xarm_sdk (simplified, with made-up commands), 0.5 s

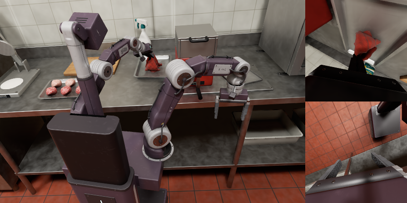R 223 -508 921, 0 0 -100, 0 100 0, 110. L 685 -52 1006, 72 -27 -64, 5 94 -34, 3. Camera -592 -340 1610, 78 19 -60, 18 -98 -7
right.set_servo_cartesian([223.4, -507.7, 921.4, 180.0, -0.1, 180.0])
right.set_gripper_position(850)
left.set_servo_cartesian([684.9, -52.4, 1005.6, -152.1, 43.4, -163.2])
left.set_gripper_position(24)

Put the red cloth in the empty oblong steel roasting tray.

right.set_servo_cartesian([223.3, -507.7, 921.4, 180.0, -0.1, 180.0])
left.set_servo_cartesian([685.5, -52.2, 947.3, -156.4, 38.4, -165.9])
left.set_gripper_position(39)
